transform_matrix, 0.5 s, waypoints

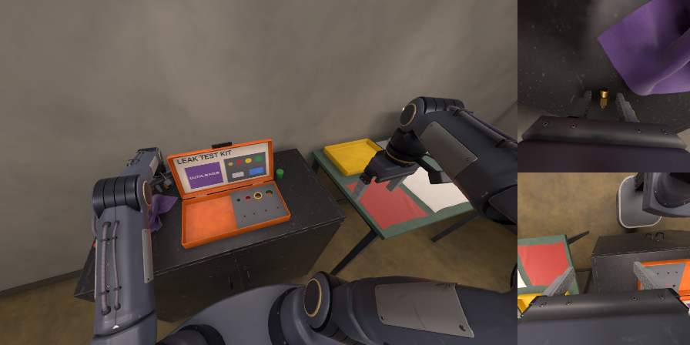R 255 -423 270, 0 0 -100, 0 100 0, 110. L 702 253 14, 21 10 -97, -44 90 0, 45. Base. Camera 50 -24 650, 68 -20 -70, -28 -96 0
right matrix: -1.000 0.000 -0.002 0.255 0.000 1.000 0.001 -0.423 0.002 0.001 -1.000 0.270; gripper: 0.110
left matrix: -0.873 -0.437 0.215 0.702 -0.425 0.899 0.104 0.253 -0.239 0.000 -0.971 0.014; gripper: 0.045
base: 0.000 0.000 0.000

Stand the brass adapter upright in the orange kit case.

right matrix: -1.000 0.000 -0.003 0.254 0.000 1.000 0.002 -0.423 0.003 0.002 -1.000 0.270
left matrix: -0.873 -0.437 0.215 0.702 -0.425 0.899 0.105 0.254 -0.239 0.001 -0.971 0.016; gripper: 0.016
base: 0.000 0.000 -0.001
